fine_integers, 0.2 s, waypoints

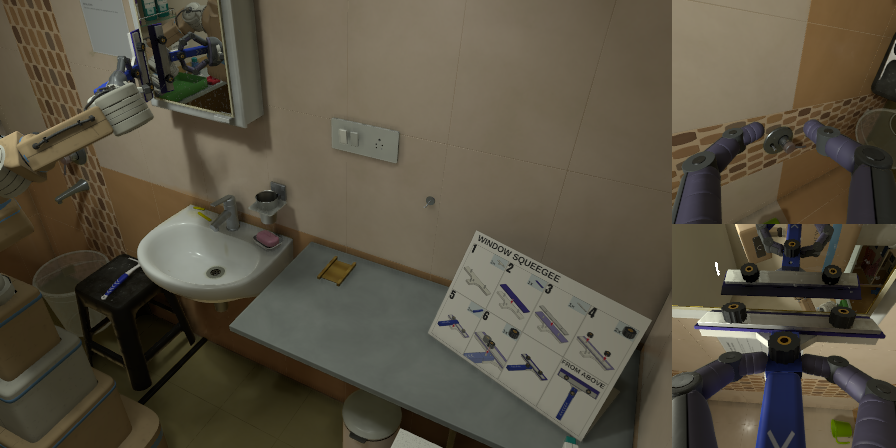R 542 -158 588, 88 46 6, 5 4 -100, 23, tips 0 -20 130, 0 20 131. L 466 254 282, 84 9 -53, -52 -13 -85, 35, tips 0 26 146, 0 -26 147. Base. Camera -526 -1339 1076, 74 36 -57, 44 -90 -1
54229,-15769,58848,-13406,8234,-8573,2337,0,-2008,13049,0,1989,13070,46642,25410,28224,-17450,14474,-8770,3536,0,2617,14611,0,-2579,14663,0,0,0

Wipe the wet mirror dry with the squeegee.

55626,-14468,58522,-13382,8218,-8589,874,0,-19,11604,0,-1019,11170,46632,25449,28202,-17444,14480,-8781,3503,0,2636,14616,0,-2587,14657,-3,17,2
